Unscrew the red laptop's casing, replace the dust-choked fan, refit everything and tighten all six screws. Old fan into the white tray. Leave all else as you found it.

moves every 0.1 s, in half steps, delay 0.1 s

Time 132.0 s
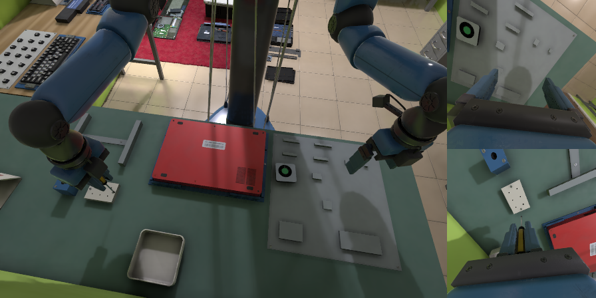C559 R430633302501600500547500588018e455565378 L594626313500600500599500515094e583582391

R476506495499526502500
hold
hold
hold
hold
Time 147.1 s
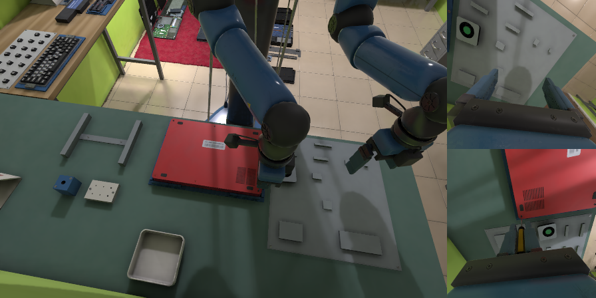C559 R530634306500600500524500597018e497563378 L594626313500600500599500515094e583582391

R500498500500608500500
R500498500500608500500
R500500500500610500500
R500500500500610500500
R497500501500608500500
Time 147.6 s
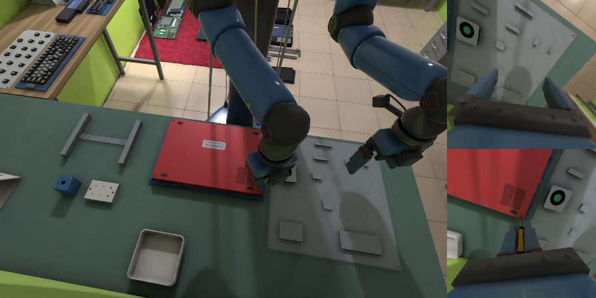C559 R530634305500600500598500518018e498563378 L594626313500600500599500515094e583582391

R497500501500610500500
R499500502500610500500
R500498500500608500500
R500498500500608500500
R499500502500610500500
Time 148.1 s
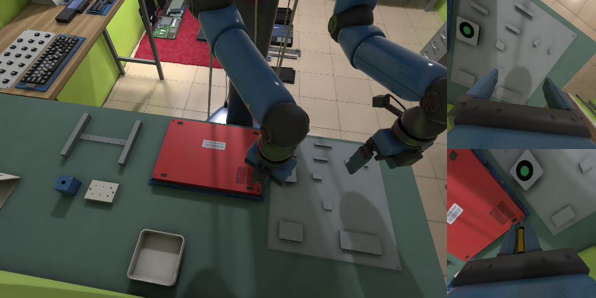C559 R529634305500600500573500431018e497563378 L594626313500600500599500515094e583582391

R499500502500610500500
R499500502500608500500
R499498502500610500500
R499500502500610500500
R502500501499608502500
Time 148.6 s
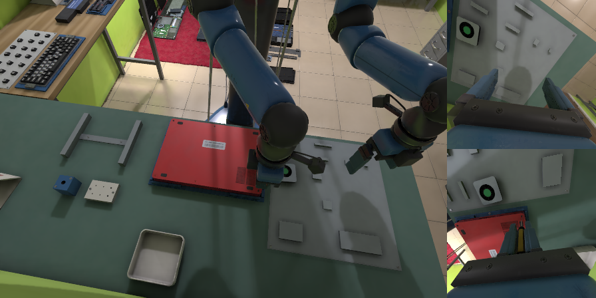C559 R529634306500600500467501406018e497564378 L594626313500600500599500515094e583582391

R502502501499602502500
R500504500500564500500
R500506500500514500500
R500504500500456500500
R500504500498412499500
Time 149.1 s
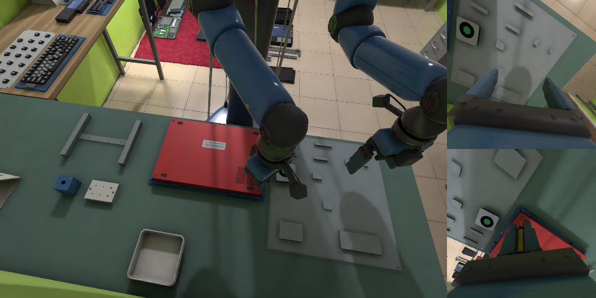C559 R529635306500600500424500435018e497563378 L594626313500600500599500515094e583582391

R498504499498394499500
R500504500500390500500
R500504500500388500500
R500504500500388500500
R500504500501388498500
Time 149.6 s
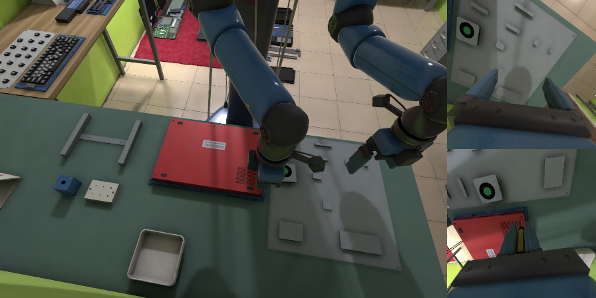C559 R529635306500600500513500401018e497563378 L594626313500600500599500515094e583582391

R500504500501388498500
R500504500500388500500
R502504501500388500500
R502504501500388500500
R502504501500388500500
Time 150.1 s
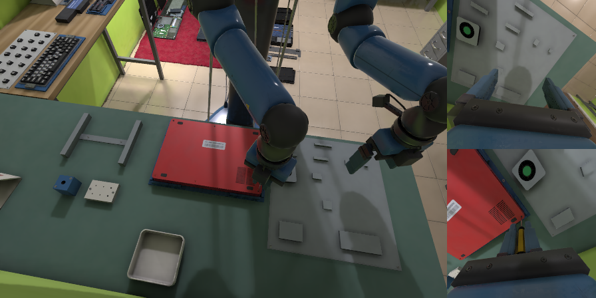C559 R529635305500600500592500462018e497563377 L594626313500600500599500515094e583582391

R502504501500388500500
R500504500500388500500
R499504502501388498500
R499504502500390500500
R501504503500390500500
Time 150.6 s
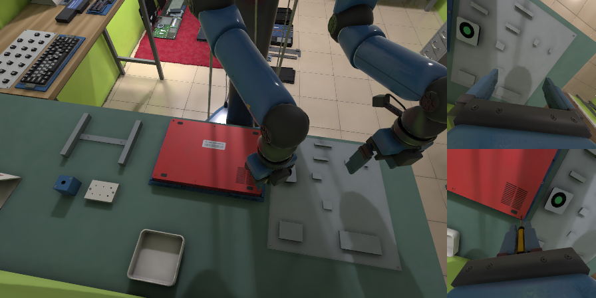C559 R530635305500600500585500552018e497563377 L595626313500600500599500515094e583582391

R501504503500388500500
R499504502500388500500
R499504502500388500500
R499504502500388500500
R499504502500388500500
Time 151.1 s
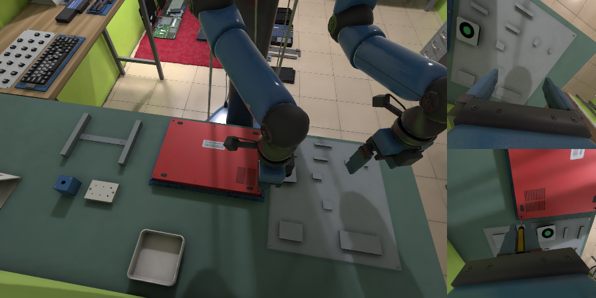C559 R530635306500600500488500599018e498563378 L594626313500600500599500515094e583582391

R499504502500388500500
R499504502500388500500
R499504502500388500500
R497504501500388500500
R497504501500388500500
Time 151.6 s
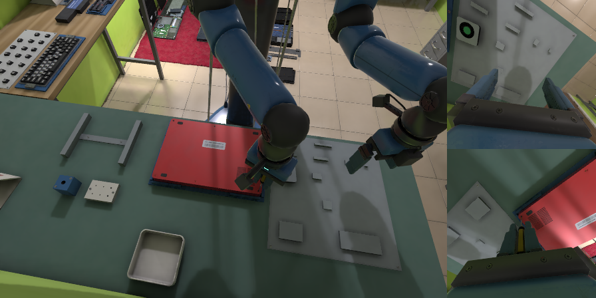C559 R530635306500600500408500539018e498563378 L594626313500600500599500515094e583582391

R497504501500396500500
R497504501500436500500
R499504502500476500500
hold
hold
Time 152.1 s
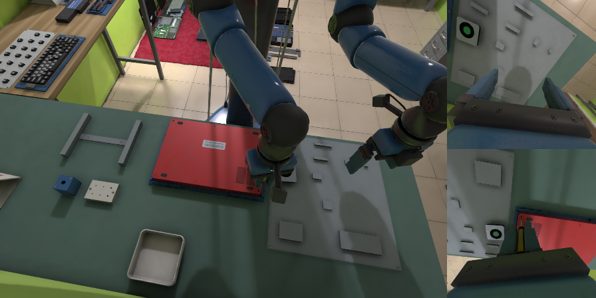C559 R529635306500600500402500481018e497563378 L594626313500600500599500515094e583582391

R500498500
R500494500500506500500
R500494500500546500500
R499498502500588500500
R500498500500604500500
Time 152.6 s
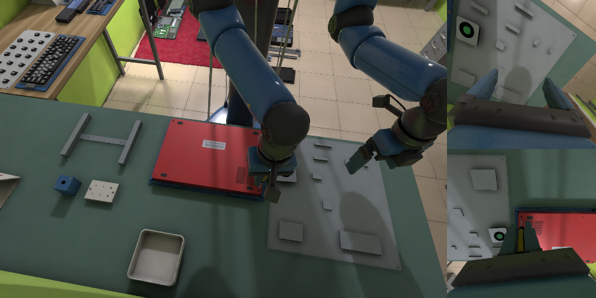C559 R529634306500600500401500515018e497564378 L595626313500600500599500515094e583582390

R500498500500608500500
R501500498500610500500
R500500500500610500500
R500498500500610500500
R500500500500608500500
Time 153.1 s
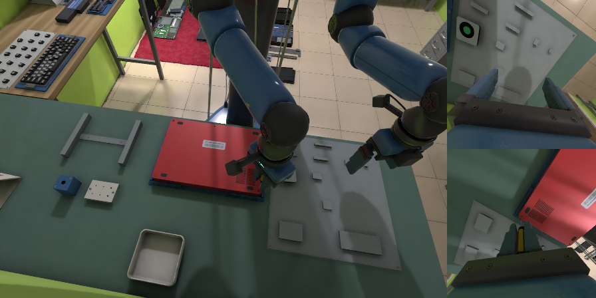C559 R530634306500600500454500589018e497563378 L595626313500600500599500515094e583582391

R500500500500608500500
R500498500500610500500
R500498500502608501500
R500500500502608501500
R501500498500610500500
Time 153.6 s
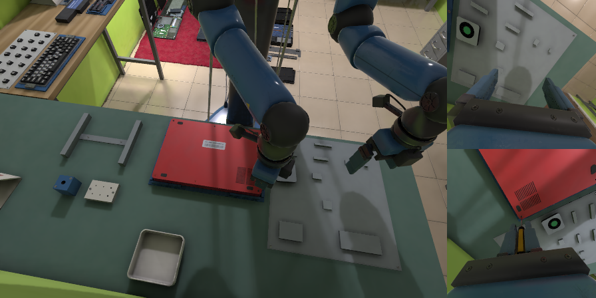C559 R530634306500600500553500585018e497563378 L594626313500600500599500515094e583582391

R500500500500610500500
R497500501500608500500
R497498501500608500500
R500498500500610500500
R500500500500610500500
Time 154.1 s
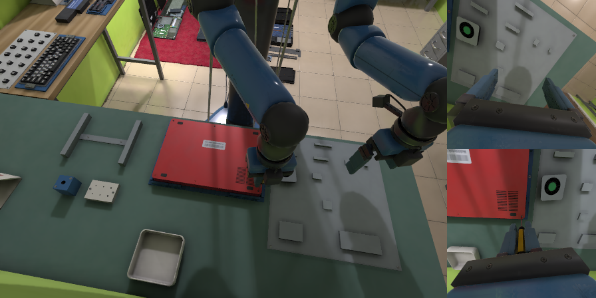C559 R529634305500600500600500497018e497563378 L594626313500600500599500515094e583582391

R500500500500610500500
R499498502500608500500
R499498502500608500500
R499500502500610500500
R500500500500610500500
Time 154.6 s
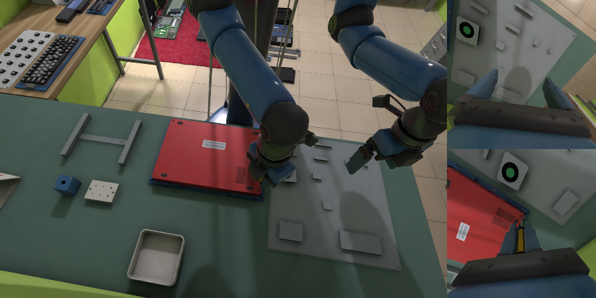C559 R529634306500600500538500408018e497564378 L594626313500600500599500515094e583582391

R500500500500608500500
R500498500500608500500
R499500502500610500500
R501500503500610500500
R501502503500602500500
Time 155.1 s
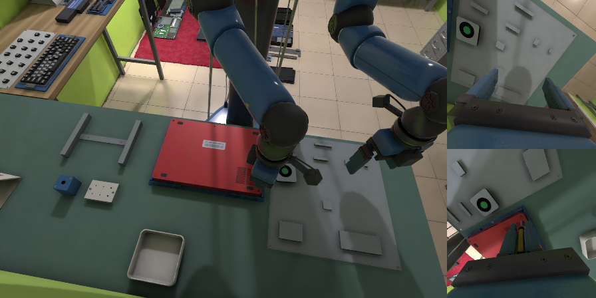C559 R529635306500600500439500421018e497564378 L595626313500600500599500515094e583582391

R500504500500562500500
R500506500500514500500
R500504500500456500500
R500504500500412500500
R498504499500394500500
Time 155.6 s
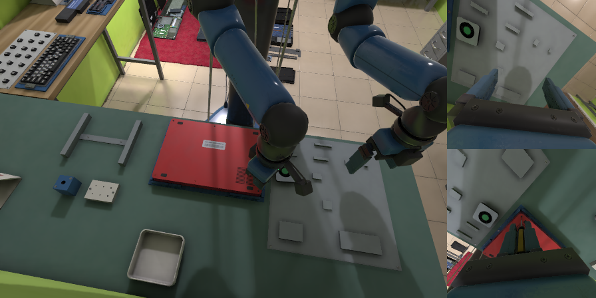C559 R529635306500600500436500423018e497563378 L594626313500600500599500515094e583582391

R498504499500388500500
R500504500500388500500
R500504500500388500500
R500504500500388500500
R500504500501388498500
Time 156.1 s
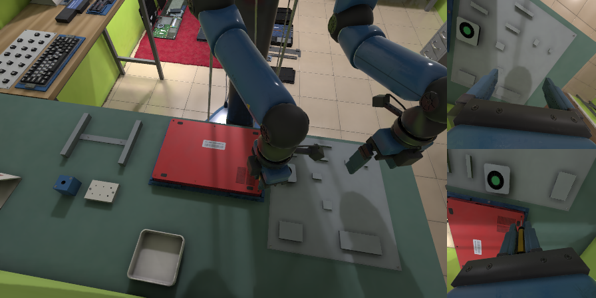C559 R529635306500600500534500406018e497563377 L594626313500600500599500515094e583582391

R500504500501390498500
R500504500500390500500
R500504500498388499500
R500504500500388500500
R500504500500388500500
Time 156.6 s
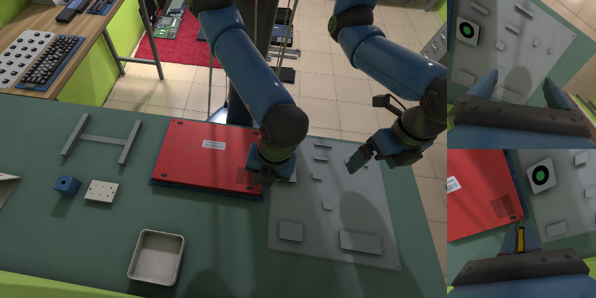C559 R529635305500600500598500481018e497563377 L595626313500600500599500515094e583582391

R499504502500388500500
R499504502500388500500
R499504502500388500500
R499504502500388500500
R499504502500390500500
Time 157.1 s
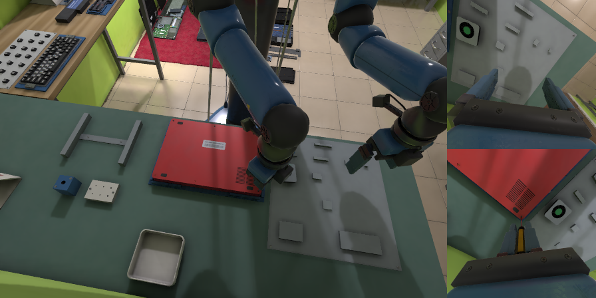C559 R530635305500600500565500576018e498563377 L595626313500600500599500515094e583582391

R499504502500388500500
R499504502500388500500
R499504502500388500500
R499504502498388499500
R499504502498388499500
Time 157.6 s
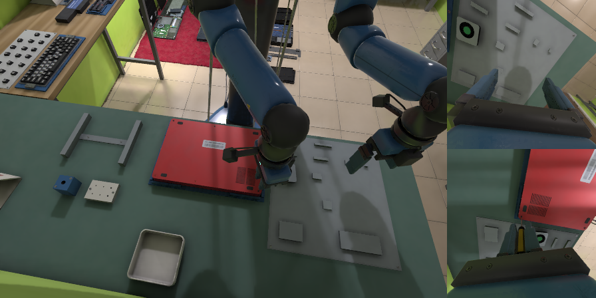C559 R530635306500600500458500591018e497563378 L594626313500600500599500515094e583582391

R499504502500388500500
R499504502500390500500
R497504501500388500500
R497504501500388500500
R497504501500396500500
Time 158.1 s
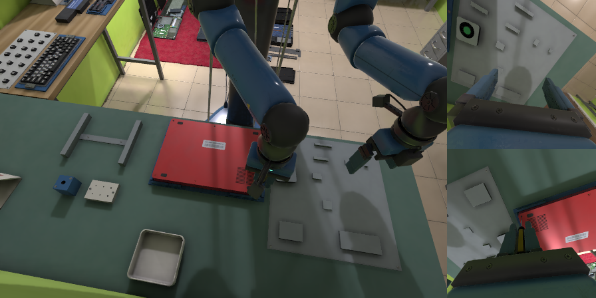C559 R530635306500600500400500509018e497563378 L595626313500600500599500515094e583582391

R499504502500436500500
R499504502500476500500
hold
hold
R500498500
R500494500500506500500
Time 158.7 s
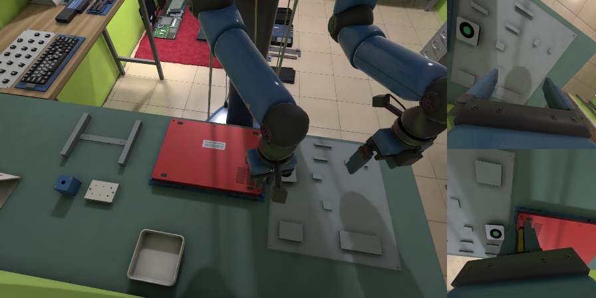C559 R529635306500600500402500481018e497563378 L594626313500600500599500515094e583582391

R500494500500544500500
R500498500500588500500
R500498500500606500500
R500498500500608500500
R500500500500608500500
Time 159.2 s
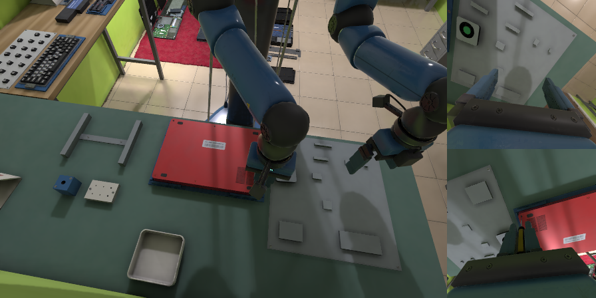C559 R530634306500600500410500544018e497563378 L594626313500600500599500515094e583582391

R500500500500610500500
R500500500500610500500
R500500500500608500500
R500498500502608501500
R500498500502610501500
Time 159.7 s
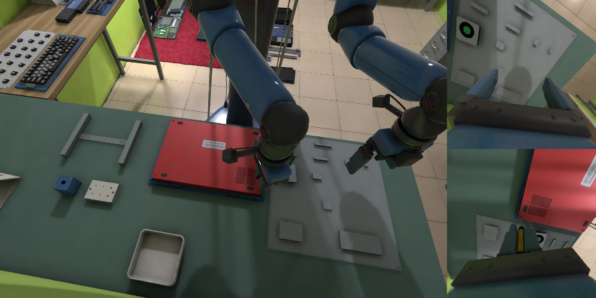C559 R530634306501600500483500598018e497564378 L594626313500600500599500515094e583582391

R501498498499610502500
R500500500499608502500
R500500500500608500500
R500500500500610500500
R498498499500610500500
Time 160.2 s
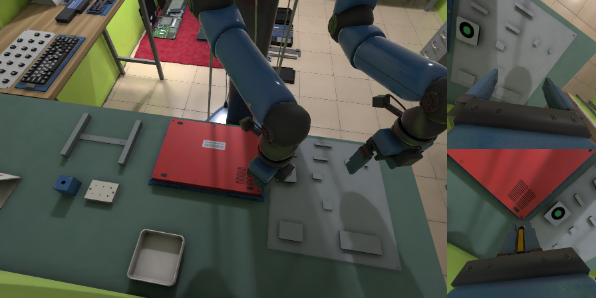C559 R530634305500600500583500556018e498563377 L595626313500600500599500515094e583582391

R497500501500608500500
R499500502500610500500
R499500502500610500500
R500498500500608500500
R500498500500608500500
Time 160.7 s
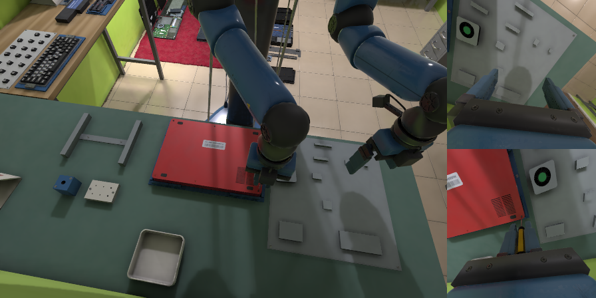C559 R529634305500600500594500466018e497563378 L594626313500600500599500515094e583582391

R499498502500610500500
R499500502500610500500
R499500502500610500500
R500500500500608500500
R500500500500608500500
